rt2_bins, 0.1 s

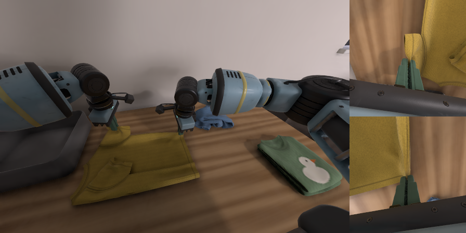R 578 -144 804, 19 1 -98, 98 -1 19, 2. L 637 117 845, 19 3 -98, -95 24 -17, 3. Base. Head -16 38. Camera 242 -24 1167, 76 -21 -62, -27 -96 0

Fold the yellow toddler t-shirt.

0 124 128 130 128 124 128 252 117 129 133 128 125 136 252 128 128 128 128 128
